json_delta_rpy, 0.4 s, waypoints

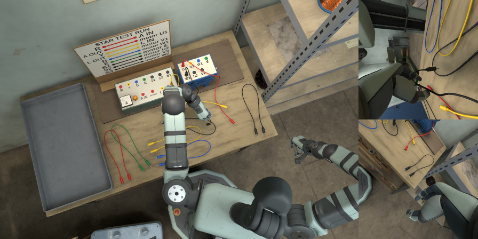R 383 -256 971, -29 -16 -94, 81 49 -33, 17, tips 13 19 104, 12 60 105, 6 36 62, -8 34 55. L 462 170 917, 32 -48 -82, 84 55 0, 17, tips 13 -19 104, 13 -60 106, 5 -37 62, -9 -34 56. Base. Camera 79 207 2268, 23 6 -97, 26 -97 0

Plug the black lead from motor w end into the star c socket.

{"right": {"position": {"x": 0.0, "y": -0.7, "z": -0.2}, "thumb": {"thumb_x": 0.2, "thumb_y": 0.1, "thumb_z": 0.0}, "index": {"index_x": 0.0, "index_y": 0.5, "index_z": 0.0}, "middle": {"middle_x": 0.0, "middle_y": 0.1, "middle_z": 0.2}, "ring": {"ring_x": 0.0, "ring_y": 0.8, "ring_z": -0.4}}, "left": {"position": {"x": -10.9, "y": -66.7, "z": -6.3}, "thumb": {"thumb_x": 0.0, "thumb_y": 0.2, "thumb_z": 0.0}, "index": {"index_x": -0.1, "index_y": -0.1, "index_z": 0.0}, "middle": {"middle_x": 0.0, "middle_y": 0.1, "middle_z": -0.1}, "ring": {"ring_x": 0.0, "ring_y": 0.0, "ring_z": 0.1}}}
